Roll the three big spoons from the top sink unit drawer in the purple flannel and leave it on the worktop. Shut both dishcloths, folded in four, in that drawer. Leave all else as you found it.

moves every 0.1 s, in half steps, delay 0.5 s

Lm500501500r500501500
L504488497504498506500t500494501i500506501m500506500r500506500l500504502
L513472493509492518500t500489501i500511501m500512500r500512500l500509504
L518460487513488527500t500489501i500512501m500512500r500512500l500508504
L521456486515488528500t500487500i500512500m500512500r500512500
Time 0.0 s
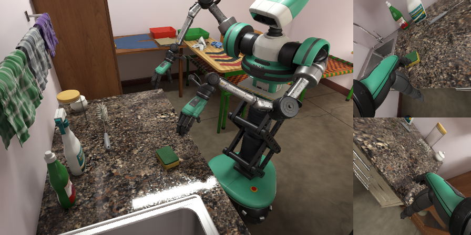C535 R474658562500600500423500436096t515488623i521606624m504606625r487607622l472604602e537547612 L507648444500600500577500564096t515512623i521394624m504394625r487393622l472396602e605631450

L521456486515488528500t500488500i500511500m500512500r500512500l501505503
L518458487513488527500t500488500i500511500m500512500r500512500l501510503
L518460487513488527500t500497500i500501500m500501500r500506500l500510502
L517458488515488528500t500487500i500505500m500502500r500505500l500509501
L520458488515488528500t500499500i500503500m500503500l499497499
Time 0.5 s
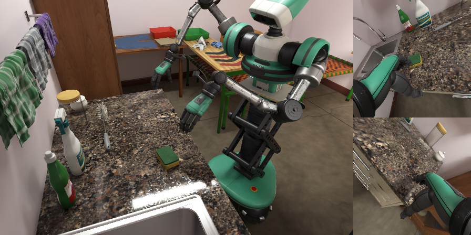C535 R474658562500600500423500436096t515488623i521606624m504606625r487607622l472604602e536547612 L509642443486599506572506569080t515501624i521406626m504406625r488405622l472404606e609634449

L519458489513488527500t500497500r500503500l499498498
L517460488513488527500t500499500m500501500l500501499
L517460488515488528500t501484497i500508499m500503499
L517460488515488528500t500500499i500501500m500501500l500502500
L517460488513488527500t500503500m500502500l500501500
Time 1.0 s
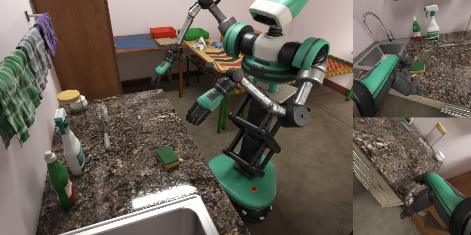C535 R474658562500600500423500436096t515488623i521606624m504606625r487607622l472604602e536547612 L513630440460590516562513577055t515486625i521417626m504415625r488418622l473417611e617639447

L517460488513488527500e520516505
L517460488515488528500i500499500
L517462488515488528500
L516462490515488528500
L516460490513488527500
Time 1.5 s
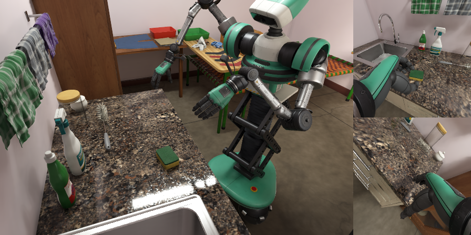C535 R474658562500600500423500436096t515488623i521606624m504606625r487607622l472604602e536547612 L517619437437575522549516586043t516479623i521423625m504420625r488420622l473417609e623644448

L516460490512488529500
L516460490514488530500
L516462490515488528500
L516460490513488527500
L513462491513488527500e499512515
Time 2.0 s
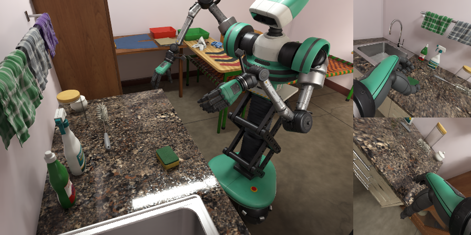C535 R474658562500600500423500436096t515488623i521606624m504606625r487607622l472604602e536547612 L520608434419553522535515592050t515485624i521421625m504421625r488420622l473418609e626649451

L513462491515488528500e507506504
L515462492515488528500e504506504
L516460490514488530500e500506509
L513462491513488527500e499504506
L510470494510492521500e500500500
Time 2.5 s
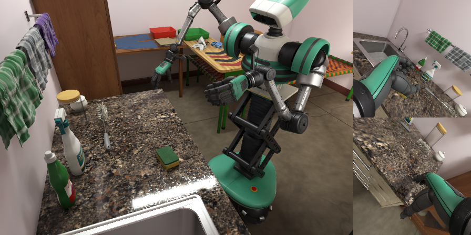C535 R474658562500600500423500436096t515488623i521606624m504606625r487607622l472604602e536547612 L524597431407531519523511597050t515485624i521421625m504421625r488420622l473418609e626653457

hold
hold
hold
hold
R499498502
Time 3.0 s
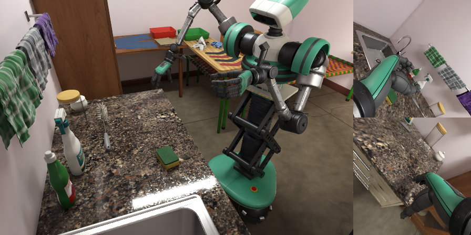C535 R474658562500600500423500436096t515488623i521606624m504606625r487607622l472604602e536547612 L528585428401503510510501600050t515485624i521421625m504421625r488420622l473418609e627655458

R497498505501498503500
R496496509501496507500
R492496512502494510500
R490494515504494511500
R486494520504492513500
R485494521504488515500
R484496523506486519500
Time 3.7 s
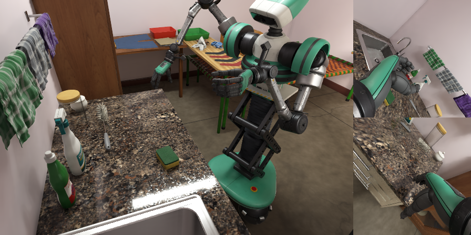C535 R473658563499600500424500436096t515488623i521606624m504606625r487607622l472604602e537547613 L528584428400500509509500600050t515485624i521421625m504421625r488420622l473418609e627655458

R483498525507486521500e512526542
R484500523509486522500e512532547
R484502523511482523500
R486506520513480527500
R487510513515478528500e509548545
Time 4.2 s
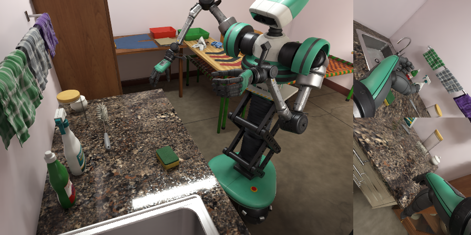C535 R470656567489599503428494431096t515488623i521606624m504606625r487607622l472604602e539550619 L528585428400500509509500600050t515485624i521421625m504421625r488420622l473418609e627655458

R486512506517478529500e506554541
R485514499520476530500e503558538
R488516487522472531500e499562533
R489514477525470530500e496566530
R490514466526468533500e491568522
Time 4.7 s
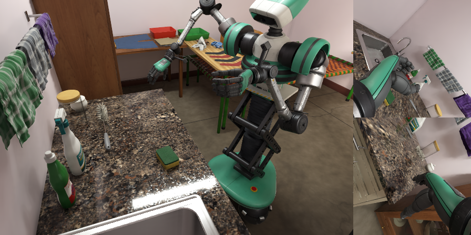C535 R464656574466594508443486419096t515488623i521606624m504606625r487607622l472604602e542558631 L528584428400500509509500600050t515485624i521421625m504421625r488420622l473418609e627655458

R492512453529466535500e485570512
R493502438532462539500e480568504
R493492425533460541500e477566497
R493482416534458544500e471560487
R496472406535456547500e465554480
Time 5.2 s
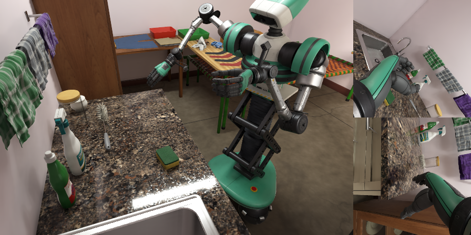C535 R460659573440579513466490406096t515488623i521606624m504606625r487607622l472604602e543574640 L528584428400500509509500600050t515485624i521421625m504421625r488420622l473418609e627655458

R499464399537456550500e459546470
R503452392540456554500e459538461
R508444390543456557500e456532458
R514436388544456560500e455524455
R522428390545456565500e455510451
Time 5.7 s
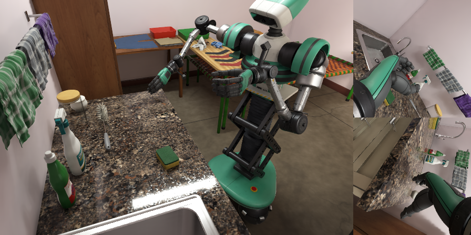C535 R457658556414550507499513401096t515488623i521606624m504606625r487607622l472604602e537591641 L528584428400500509509500600050t515485624i521421625m504421625r488420622l473418609e627655458

R527420393546458568500e457496447
R531416399547460571500e461486444
R535416403546462573500e464474446
R540416411547466575500e468464448
R543418419546470577500e473460451
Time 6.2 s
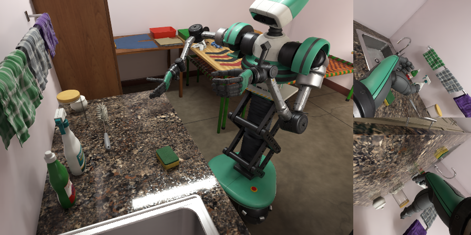C535 R457644527402506480520554418096t515488623i521606624m504606625r487607622l472604602e526601631 L528584428400500509509500600050t515485624i521421625m504421625r488420622l473418609e627654458

R545420429547474575500e480458452
R545424438547478575500e486452457 Le502498501
R543432446545480574500e491448460
R539438453544482573500e497444462
R536440460541488570500e500446469
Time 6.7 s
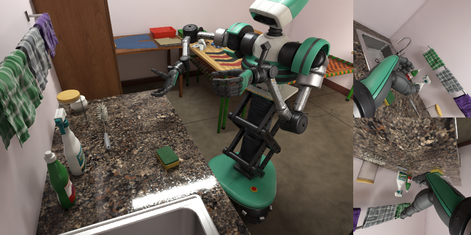C535 R467621499426466442495589455096t515488623i521606624m504606625r487607622l472604602e516596616 L528585428400500509509500600050t515485624i521421625m504421625r488420622l473418609e627655458

R534448468540492567500e505446469
R529454474537494564500e508448475
R523456480534496557500e512448481
R519462485532498552500e513454484
R516466490529500548500e513458487
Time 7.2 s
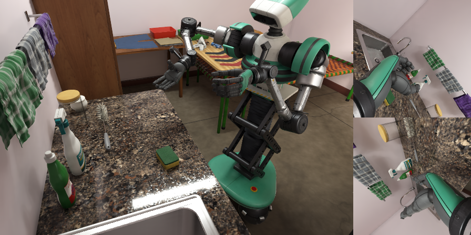C535 R479602481468461414441579486096t515488623i521606624m504606625r487607622l472604602e512583605 L528585428400500509509500600050t515485624i521421625m504421625r488420622l473418609e627655458

R513472493526500542500e514464489
R509474496520500537500e513470491
R506480496516502530500
R504482497514502525500
R503488499512502517500
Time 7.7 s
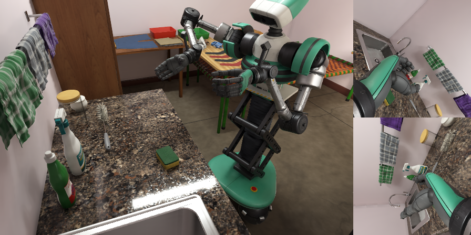C535 R488591474489481402407538503096t515488623i521606624m504606625r487607622l472604602e514570599 L528584428400500509509500600050t515485624i521421625m504421625r488420622l473418609e627655458

R502492501506502510500
R503496499502500505500
R500498500501500503500
hold
hold
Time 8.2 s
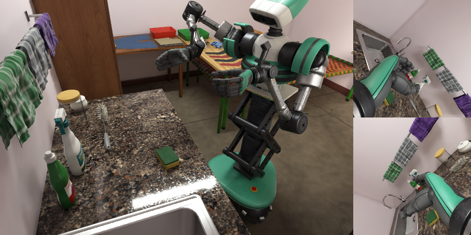C535 R490586473492496400401507508096t515488623i521606624m504606625r487607622l472604602e518562597 L528584428400500509509500600050t515485624i521421625m504421625r488420622l473418609e627655458

hold
B501499499
B506494494
B512488488
B518481481
B523475475
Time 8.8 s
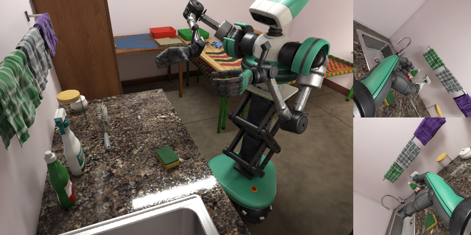C535 R490584473491500400400500509096t515488623i521606624m504606625r487607622l472604602e518561596 L528585428400500509509500600050t515485624i521421625m504421625r488420622l473418609e627655458

B529469470
B533465466
B535461463
B537459460
B539457458
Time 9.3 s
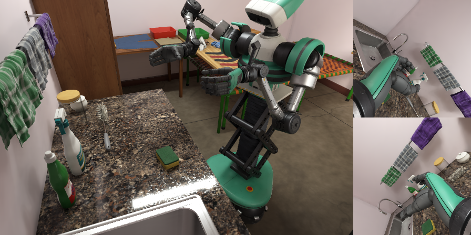C535 R480584479487500401401500513096t515488623i521606624m504606625r487607622l472604602e514561600 L516584432401500513513500599050t515485624i521421625m504421625r488420622l473418609e618655459

B539457458
B538458459
L502498501 B536460461
B534463464
B530467468
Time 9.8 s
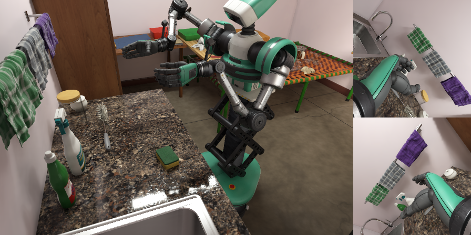C535 R446584503474500403403500526096t515488623i521606624m504606625r487607622l472604602e497561618 L475585452404500526526500596050t515485624i521421625m504421625r488420622l473418609e582655464

R505498498 B526473473
B520478478
B515484484
B509491491
hold
